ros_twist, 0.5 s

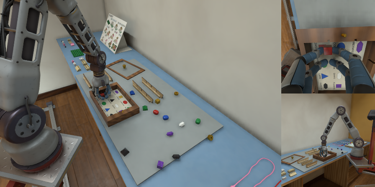R 707 -101 804, -1 1 -100, 68 -73 -1, 18, tips 18 -17 147, 18 17 147, -18 10 144, -18 -8 144. Base. Camera 53 -458 1402, 76 15 -63, 19 -98 0

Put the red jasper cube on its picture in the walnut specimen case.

twist: {linear: {x: 0.000, y: 0.000, z: -0.003}, angular: {x: 0.00, y: 0.00, z: 0.00}}
gripper: {position: 0.023}
thumb: {thumb_x: 0.000, thumb_y: -0.017, thumb_z: 0.004}
index: {index_x: 0.000, index_y: 0.022, index_z: 0.006}
middle: {middle_x: 0.000, middle_y: 0.006, middle_z: 0.000}
ring: {ring_x: 0.000, ring_y: -0.007, ring_z: 0.000}
cmd_vel: {linear: {x: 0.000, y: 0.000}, angular: {z: 0.000}}
